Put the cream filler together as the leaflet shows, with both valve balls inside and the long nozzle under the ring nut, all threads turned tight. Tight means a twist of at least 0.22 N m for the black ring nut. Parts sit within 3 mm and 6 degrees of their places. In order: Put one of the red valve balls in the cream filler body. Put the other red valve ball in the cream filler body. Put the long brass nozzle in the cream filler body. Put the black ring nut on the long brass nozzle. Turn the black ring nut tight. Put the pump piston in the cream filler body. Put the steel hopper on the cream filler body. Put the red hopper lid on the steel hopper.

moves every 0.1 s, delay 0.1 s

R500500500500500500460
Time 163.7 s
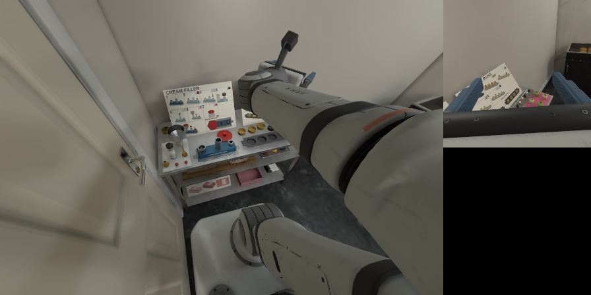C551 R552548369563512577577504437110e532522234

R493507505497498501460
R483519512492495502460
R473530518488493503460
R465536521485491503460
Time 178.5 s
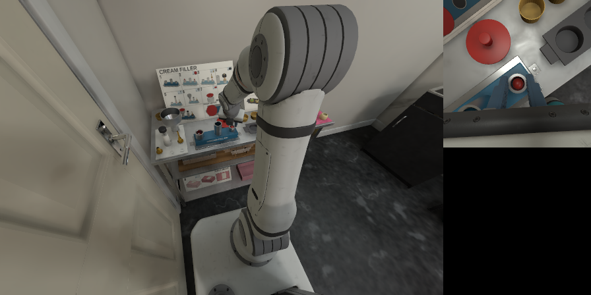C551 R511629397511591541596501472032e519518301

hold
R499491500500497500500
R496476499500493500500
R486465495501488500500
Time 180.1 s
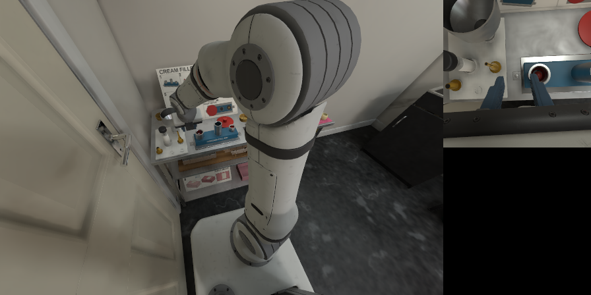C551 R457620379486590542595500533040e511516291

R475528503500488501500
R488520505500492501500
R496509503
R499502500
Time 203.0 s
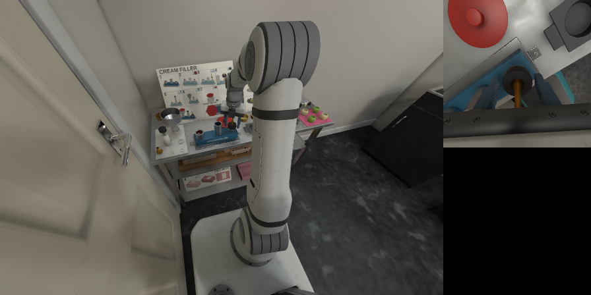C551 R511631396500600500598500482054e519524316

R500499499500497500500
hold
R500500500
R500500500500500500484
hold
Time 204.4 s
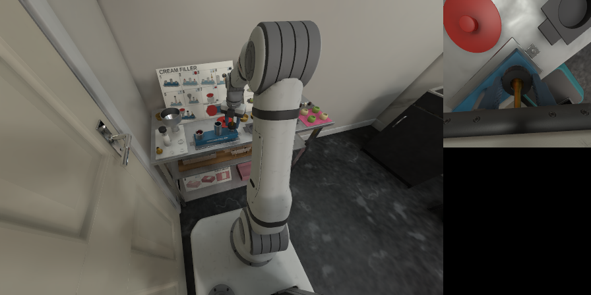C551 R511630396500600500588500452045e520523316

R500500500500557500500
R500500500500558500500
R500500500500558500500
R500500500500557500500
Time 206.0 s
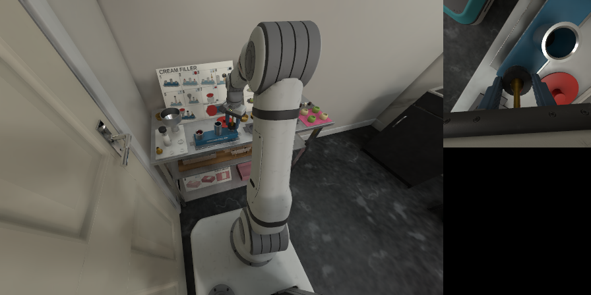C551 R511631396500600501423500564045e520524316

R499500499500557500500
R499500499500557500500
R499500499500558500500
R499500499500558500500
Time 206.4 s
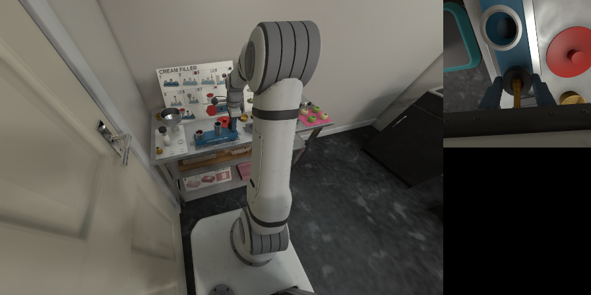C551 R511631396500600501495499600045e519523316

R499500500500557501500
R499500500500557501500
R499500500500558500500
R499500500500556500500
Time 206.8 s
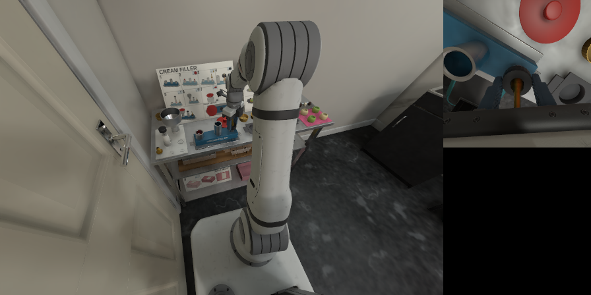C551 R511631396500600500571500571045e520524316

R499500500500539500500
R499500500500517500500
hold
hold
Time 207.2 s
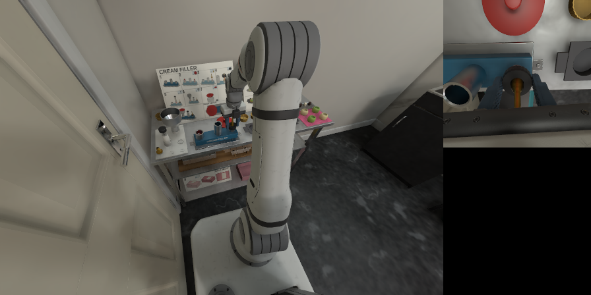C551 R511631396500600500595499532045e519524316

R499500500500500500510
R499500500500500500509
hold
hold
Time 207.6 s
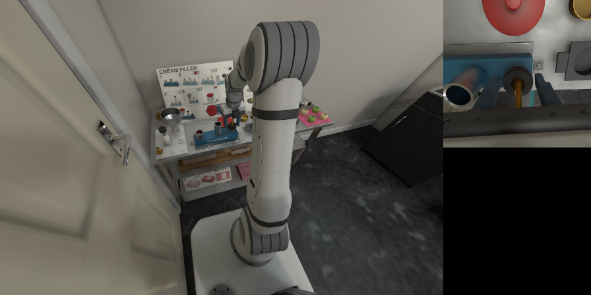C551 R511631395500600500595499532055e519524316

R501500500500498500500
R501500500500481500500
R500500500500459500500
R500500500500446500500
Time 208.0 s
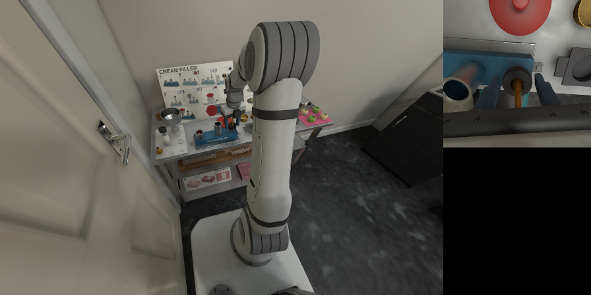C551 R511631396500600500587499549054e519524316

R500500500500443500500
R500499500500442500500
R500499500500442500500
R500500500499442500500
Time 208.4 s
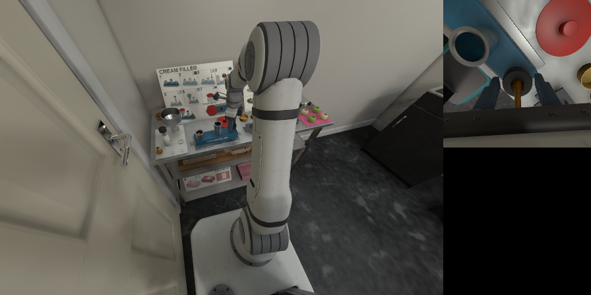C551 R511631396500600501523499597054e519524316

R500500500499443500500
R500500500500443500500
R500500500500442501500
R500500500500442500500
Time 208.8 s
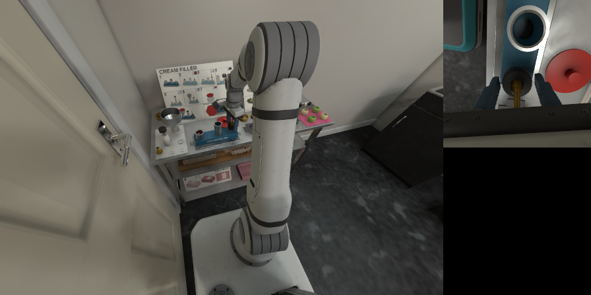C551 R511631396500600501443500582054e519524316

R500500500500442500500
R500499499500442500500
R501500500500443500500
R500500500500443500500
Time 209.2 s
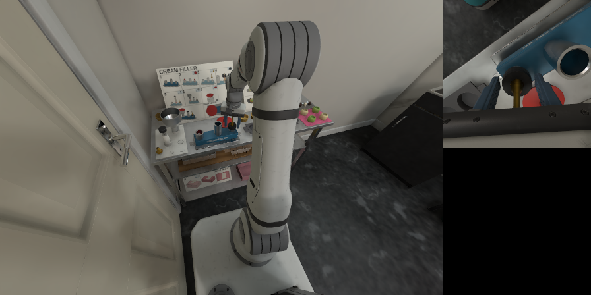C551 R511631396500600500401500513054e519524316

R500500500500443500500
R500499500500442500500
R500500500500442500500
R500500500500442500500
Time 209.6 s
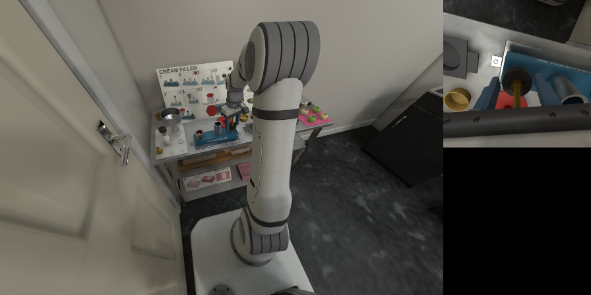C551 R511631396500600500424500435054e520524316

R500500500500443500500
R500500500500443500500
R500500500500442500500
R500500500500442500500
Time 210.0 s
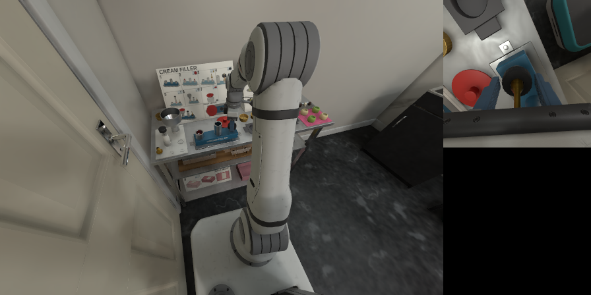C551 R511631396500600500497500400054e520524316

R500500500501443500500
R500500500501443500500
R500499500500442500500
R500499500500442500500
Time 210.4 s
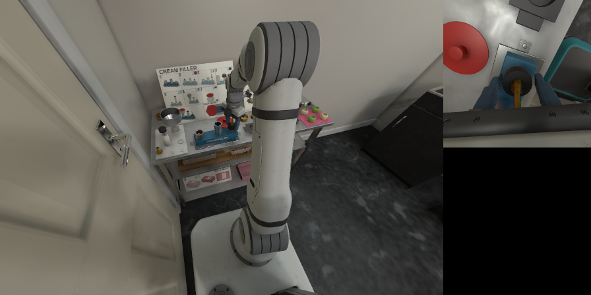C551 R511631396500600500572500430054e519524316

R500500500500444500500
R500500499500461500500
R500500500500483500500
hold
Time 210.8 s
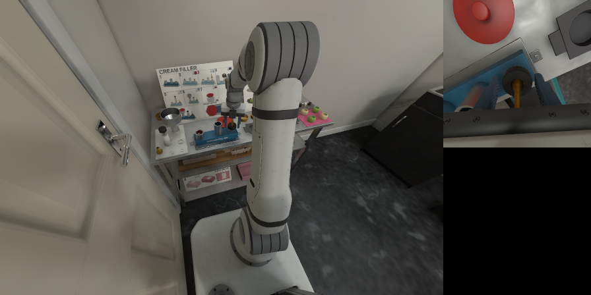C551 R511631396500600500599500489054e519524316

hold
R500500500500501500484
hold
hold
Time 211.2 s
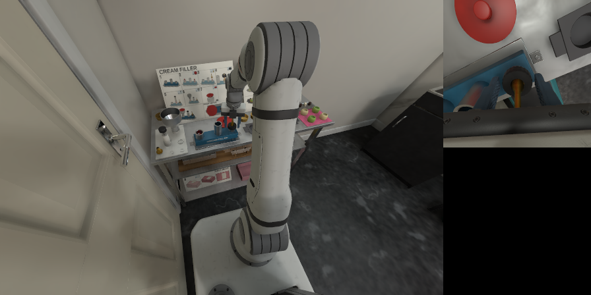C551 R511631396500600500599500489053e519524316

hold
R500500500500501500500
R500500500500517500500
R500500500500538500500
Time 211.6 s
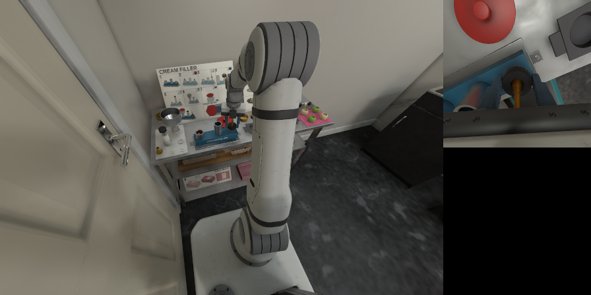C551 R511631396500600500599500487045e519524316

R500500500500551500490
R500500500500554500500
R500500500500554500500
R500500500500554500500
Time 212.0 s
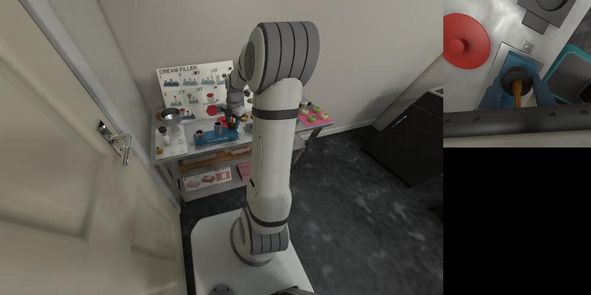C551 R511631396500600500566500425045e519524316

R500500500500554500500
R500500500500554500500
R500500500500553500500
R500500500500553500500
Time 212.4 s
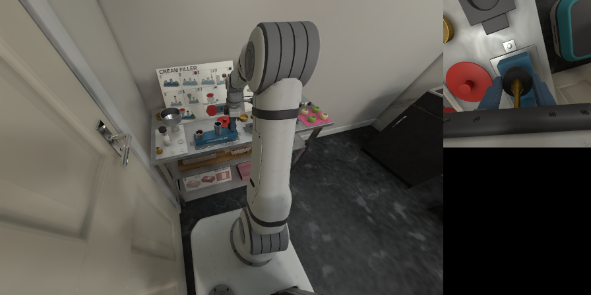C551 R511631396500600500494500400045e520524316

R500500500500554500500
R500500500500554500500
R500500500500554500500
R500500500500554500500
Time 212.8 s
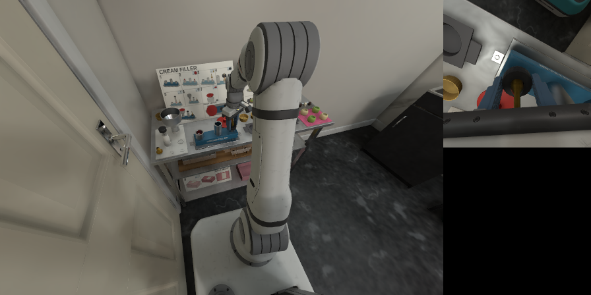C551 R511632396500600500426500433045e520524316

R500500500500554500500
R500500500500554500500
R500500500500554500500
R500500500500554500500
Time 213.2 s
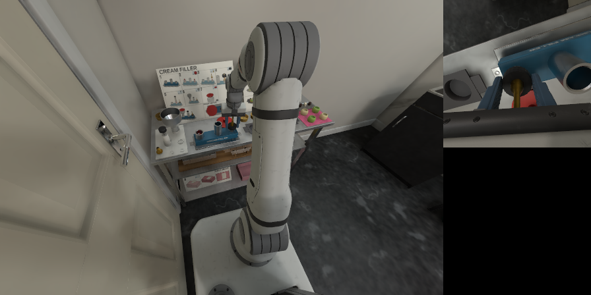C551 R511632396500600500400500505045e520524316

R500500500500554500500
R500500500500554500500
R500500500500554500500
R500500500500553500500
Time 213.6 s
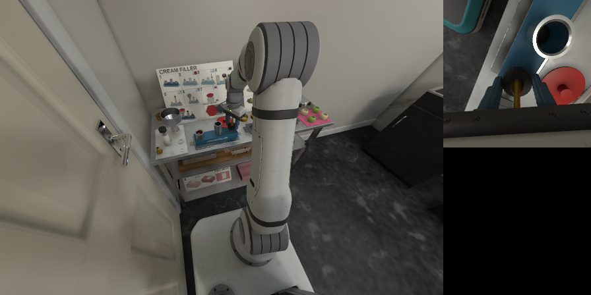C551 R511632396500600500433500574045e519524316

R500500500500553500500
R500500500500554500500
R500500500500554500500
R500500500500554500500
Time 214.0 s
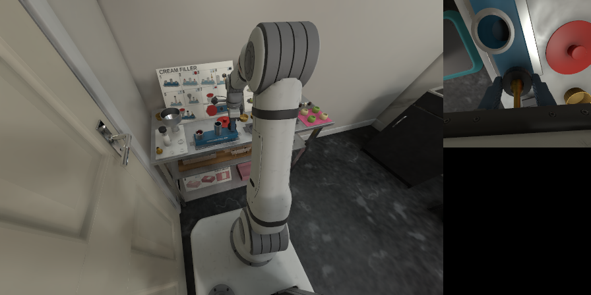C551 R511632396500600500504500600045e519524316

R500500500500554500500
R500500500500554500500
R500500500500554500500
R500500500500552500500
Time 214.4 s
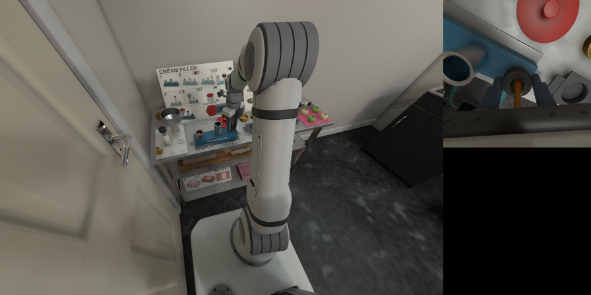C551 R511632396500600500573500568045e519524316

R500500500500536500500
R500500500500516500500
hold
hold
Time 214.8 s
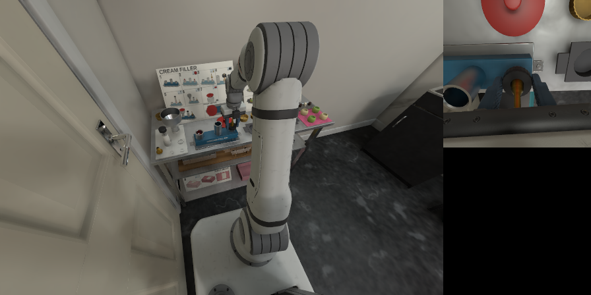C551 R511632396500600500595500532045e519524317

R500500500500500500510
R500500500500500500509
hold
hold
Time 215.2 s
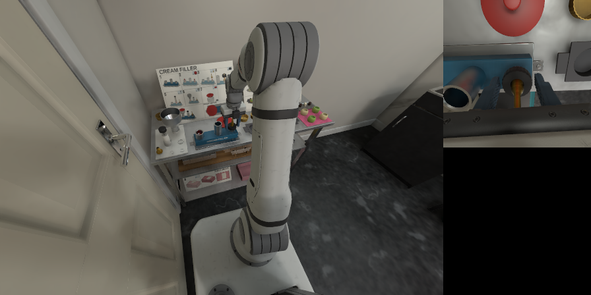C551 R511632396500600500595500532055e519524317

R500499500500498500500
R500499500500482500500
R500500500500460500500
R500500499500447500500
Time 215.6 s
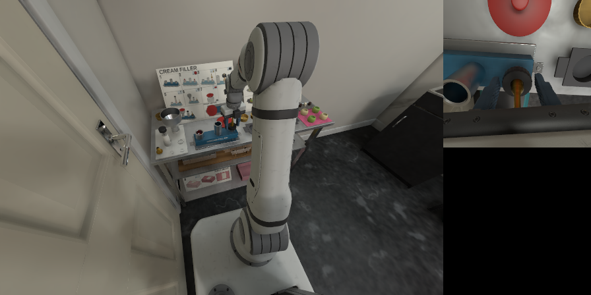C551 R511632396500600500588500548054e519524317

R500500499500445500500
R500499500500445500500
R500500500500444500500
R500500500500444500500
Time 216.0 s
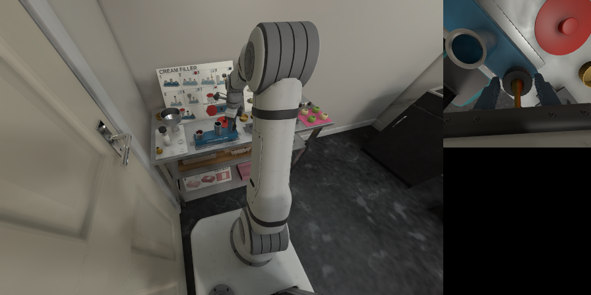C551 R511632396500600501527499596054e519524316

R500500500500444500500
R500499500500444500500
R500500500500444500500
R501500500500444500500
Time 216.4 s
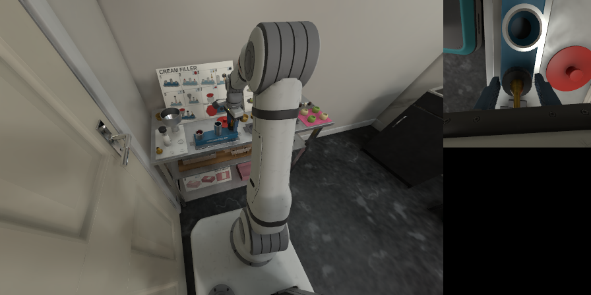C551 R511632396500600501448499586054e519524316

R501500500499444500500
R500499500499445500500
R499500500500445500500
R500500499501444500500
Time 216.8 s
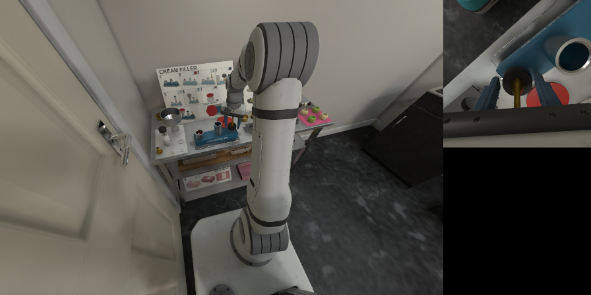C551 R511632396500600500402500522054e520524317

R500500499500444500500
R500499500500444500500
R500500501500444500500
R500500500500444500500
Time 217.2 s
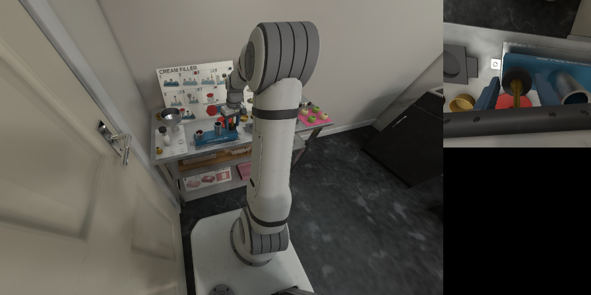C551 R511632396500600500417500444054e520524316

R500500500500444500500
R500500500500444500500
R500499500500444500500
R500499500500444500500
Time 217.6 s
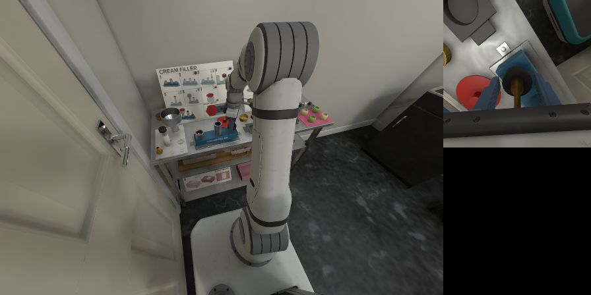C551 R511632396500600500483500401054e519524317

R500500500501445500500
R500500499501445500500
R500500499500446500500
R500500500500462500500
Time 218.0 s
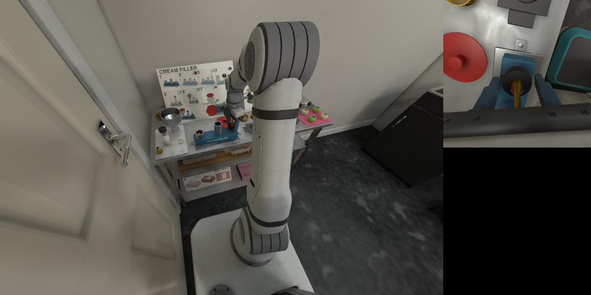C551 R511632396500600501559500419054e519524316

R500500500500483500500
hold
R500499500
R500500500500501500484
R501500500
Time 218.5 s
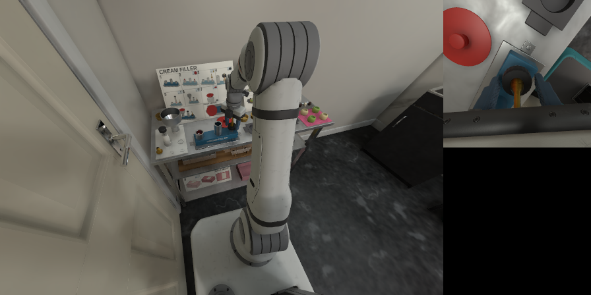C551 R511632396500600500577500436054e519524316

hold
hold
hold
hold
